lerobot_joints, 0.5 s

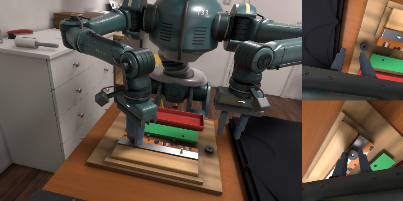R joints 83 20 -88 79 84 -88 99, 515 -70 58, -1 1 -100, -65 -76 0, 26. L joints 96 42 -100 103 -87 83 60, 458 176 91, 0 0 -100, 0 -100 0, 35. Torso joints 299. Base. Camera 936 34 400, -88 -14 -46, -20 98 8
{"right_j1.pos": 82.7, "right_j2.pos": 20.4, "right_j3.pos": -88.0, "right_j4.pos": 79.4, "right_j5.pos": 84.0, "right_j6.pos": -88.0, "right_j7.pos": 99.3, "right_grip.pos": 24, "left_j1.pos": 95.8, "left_j2.pos": 42.5, "left_j3.pos": -100.2, "left_j4.pos": 103.0, "left_j5.pos": -87.4, "left_j6.pos": 82.9, "left_j7.pos": 60.0, "left_grip.pos": 31, "t1.pos": 299.1, "forward.pos": 0.0, "left.pos": 0.0, "turn_left.pos": 0.0}

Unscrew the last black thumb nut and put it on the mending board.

{"right_j1.pos": 83.5, "right_j2.pos": 20.3, "right_j3.pos": -89.1, "right_j4.pos": 79.3, "right_j5.pos": 84.8, "right_j6.pos": -87.6, "right_j7.pos": 37.1, "right_grip.pos": 21, "left_j1.pos": 95.8, "left_j2.pos": 42.5, "left_j3.pos": -100.2, "left_j4.pos": 103.0, "left_j5.pos": -87.4, "left_j6.pos": 82.9, "left_j7.pos": 60.0, "left_grip.pos": 31, "t1.pos": 299.0, "forward.pos": -0.2, "left.pos": 0.2, "turn_left.pos": 0.0}
